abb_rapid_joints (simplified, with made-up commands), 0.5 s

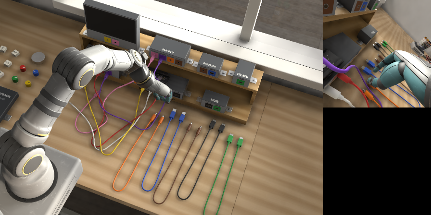R joints 19 48 6 90 -61 46 124, 527 -218 861, 11 0 -99, -3 -100 0, 9, tips 13 24 104, 13 54 105, 5 37 62. Torso joints 579. Base. Camera -333 -520 2160, 53 19 -83, 39 -92 4
MoveAbsJ [18.9,48.0,6.2,89.5,-61.3,45.9,124.4], v10, fine, tool0;
g_MoveTo 8.9;
Set_thumb [12.6,24.0,104.3];
Set_index [12.9,54.2,105.1];
Set_middle [5.3,36.7,62.2];
Set_torso [579.3];
Set_base [0.0,0.0,0.0];

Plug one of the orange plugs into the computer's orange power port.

MoveAbsJ [19.2,55.2,5.7,85.7,-66.4,41.8,126.5], v100, fine, tool0;
g_MoveTo 8.8;
Set_thumb [12.4,24.1,104.4];
Set_index [12.4,54.2,105.4];
Set_middle [5.1,36.6,62.6];
